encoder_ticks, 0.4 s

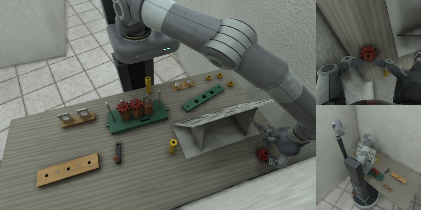R joints -18 82 35 53 -62 66 -116, 654 396 55, 0 0 -100, -86 51 0, 31, tips 0 -28 158, 30 125 157, 0 26 160, -30 124 157. Torso joints 876. Base. Camera 681 -157 781, -52 21 -83, 38 92 0
1840,2978,2452,2646,1347,2803,729,31,0,-28,158,30,125,157,0,26,160,-30,124,157,876,0,0,2048

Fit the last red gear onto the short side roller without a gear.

1837,2988,2450,2638,1346,2797,721,31,0,-28,158,30,125,157,0,26,160,-30,125,157,876,0,0,2048
